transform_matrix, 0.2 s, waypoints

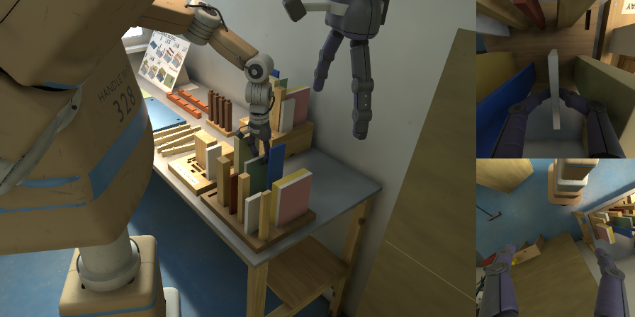R 392 -122 576, 0 0 -100, 0 100 0, 126, tips 0 -74 146, 0 74 147. L 413 399 140, 7 3 -100, -47 88 0, 5, tips 0 11 145, 0 -11 146. Base. Camera 185 -550 779, 14 83 -55, 99 -15 1
right matrix: -1.000 0.000 -0.002 0.392 0.000 1.000 -0.003 -0.122 0.002 -0.003 -1.000 0.576; gripper: 0.126; thumb: 0.000 -0.074 0.146; index: 0.000 0.074 0.147
left matrix: -0.878 -0.473 0.065 0.413 -0.472 0.881 0.030 0.399 -0.072 -0.004 -0.997 0.140; gripper: 0.005; thumb: 0.000 0.011 0.145; index: 0.000 -0.011 0.146
base: 0.000 0.000 0.000

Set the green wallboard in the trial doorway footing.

right matrix: -1.000 0.000 -0.003 0.391 0.000 1.000 -0.003 -0.122 0.003 -0.003 -1.000 0.576
left matrix: -0.878 -0.474 0.066 0.413 -0.473 0.881 0.031 0.400 -0.073 -0.004 -0.997 0.157; gripper: 0.000; thumb: 0.000 -0.017 0.128; index: 0.000 0.028 0.118
base: 0.000 0.000 -0.001
